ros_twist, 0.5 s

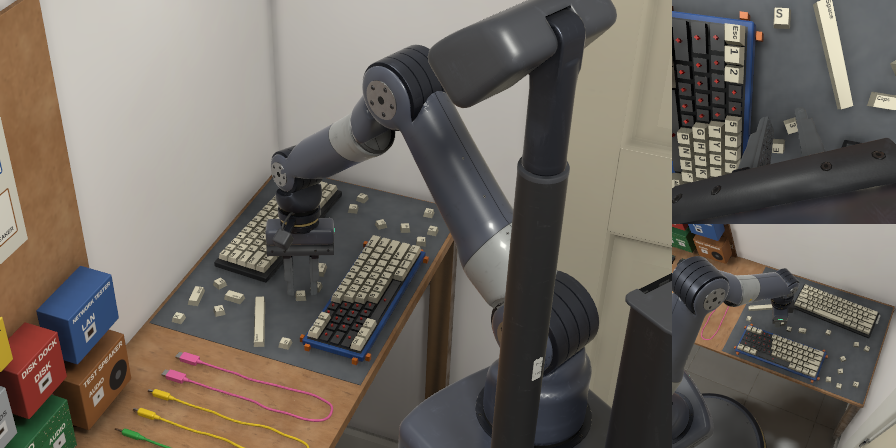R 527 106 38, -12 7 -99, 54 84 0, 28. Base. Camera -745 835 1252, 68 -43 -59, -54 -84 -2

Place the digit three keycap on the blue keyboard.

twist: {linear: {x: 0.009, y: -0.002, z: -0.018}, angular: {x: 0.00, y: 0.00, z: 0.05}}
gripper: {position: 0.028}
cmd_vel: {linear: {x: 0.000, y: 0.000}, angular: {z: 0.000}}
